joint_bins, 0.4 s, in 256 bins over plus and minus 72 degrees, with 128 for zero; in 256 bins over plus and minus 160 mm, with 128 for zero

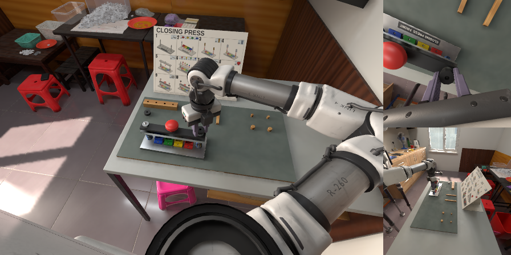R joints 48 99 -88 126 -82 87 35, 615 103 924, 0 0 -100, 68 -73 0, 27. Torso joints 629. Base. Camera 242 22 1415, 60 18 -78, 29 -96 0

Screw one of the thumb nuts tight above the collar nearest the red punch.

128 129 127 128 128 127 144 40 128 128 128 128
